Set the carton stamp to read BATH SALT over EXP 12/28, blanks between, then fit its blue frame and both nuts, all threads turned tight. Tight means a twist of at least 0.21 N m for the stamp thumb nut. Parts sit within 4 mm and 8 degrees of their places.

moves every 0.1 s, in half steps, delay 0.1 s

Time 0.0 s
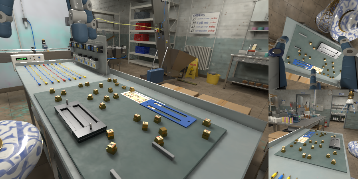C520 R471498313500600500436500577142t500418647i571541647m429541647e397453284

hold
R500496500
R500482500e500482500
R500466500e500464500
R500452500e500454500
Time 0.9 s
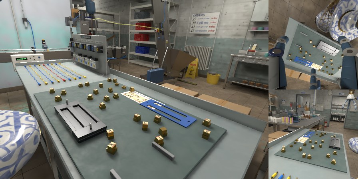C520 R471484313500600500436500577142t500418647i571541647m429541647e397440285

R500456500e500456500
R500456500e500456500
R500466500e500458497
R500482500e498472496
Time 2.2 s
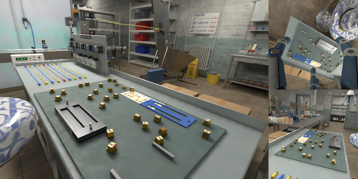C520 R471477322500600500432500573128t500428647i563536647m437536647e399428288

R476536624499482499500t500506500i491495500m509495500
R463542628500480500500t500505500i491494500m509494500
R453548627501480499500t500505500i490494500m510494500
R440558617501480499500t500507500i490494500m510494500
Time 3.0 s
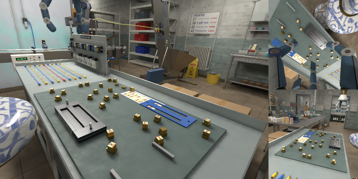C520 R452499370501600497415502552081t500446647i540523647m460523647e403424309

R454596617500478500500t500508500i489494500m511494500
R459602621500480500500t500511500i489494500m511494500
R459606621503480500500t500512500i489494500m511494500
R460604620503480500500t500512500i490494500m510494500e480534636
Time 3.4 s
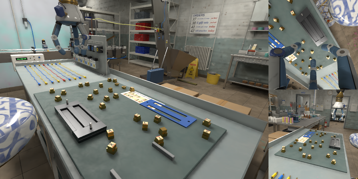C520 R443517391501600496409503540058t500455647i529517647m471517647e402424329

R460598620503480500500t500512500i495497500m505497500e480546633
R459592621503480500500t500512500i496498500m504498500
R459586621503480500500t500507500i498499499m502499499
R459578621501480499500t500506497i489494495m511494495
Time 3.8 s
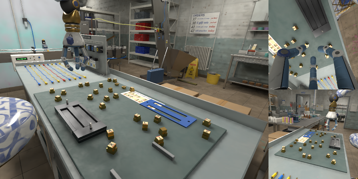C520 R433540419502600496403503525033t500473647i520511647m480511647e398437363

R459570621501478499500t500502500i499500500m501500500
R459562621503478500500t500504499i496498499m504498499e490580588
R460556622503480500500t500512496i488493494m512493494e492588584
R459548624501480501500t500500501i504502501m497502501e496596576
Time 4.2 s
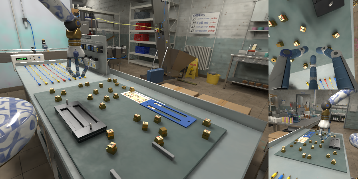C520 R424554443503600495401503510022t500477646i515509645m485509645e396454383

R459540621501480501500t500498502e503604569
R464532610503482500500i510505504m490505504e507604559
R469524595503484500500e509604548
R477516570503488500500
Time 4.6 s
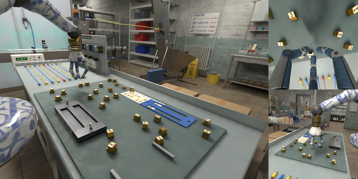C520 R416562466503600495400503497026t500478647i518510646m482510646e397476396

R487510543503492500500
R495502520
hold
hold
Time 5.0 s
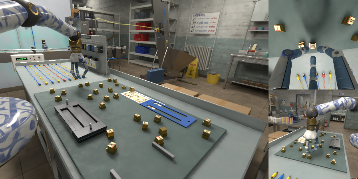C520 R413564474503600496400503492028t500478647i519511646m481511646e398484399

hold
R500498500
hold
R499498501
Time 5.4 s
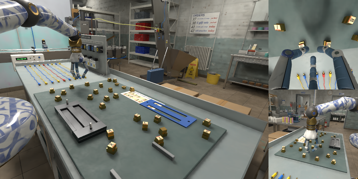C520 R413564474503600496400503492028t500478647i519511646m481511646e398484398

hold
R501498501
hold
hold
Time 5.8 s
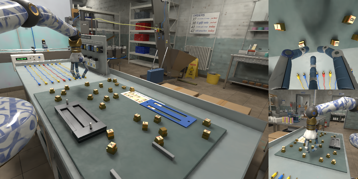C520 R413564475503600496400503492028t500478647i519511646m481511646e398484399

R491500492t500499500i501501500m499501500
R480500483497500500500
R463498470496500499500
R448500459
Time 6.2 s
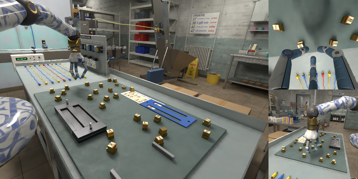C520 R412564473503600495400503492029t500477647i519511646m481511646e397482398

R438500452496502496500
R440500453494502497500
R455500466
R471498478497500500500
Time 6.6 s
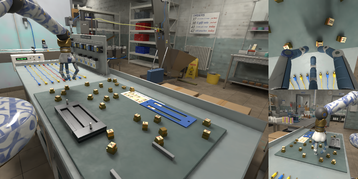C520 R399564463505600492400504493030t500477647i520511646m480511646e387470392

hold
R496500496499500499500
R501500499
hold
